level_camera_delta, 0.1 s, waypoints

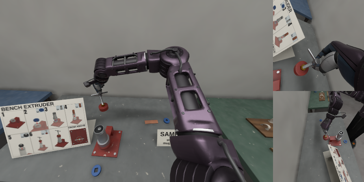R -212 319 411, 0 100 1, -70 -1 71, 6, tips 13 26 104, 14 51 105, 6 38 52, -8 35 47, -18 35 43. Base. Camera 616, 0 59 80, 100 0 0

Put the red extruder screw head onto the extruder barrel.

R514445414499473500494t502515495i502485494m500500500r500500500l501499501 B500500500
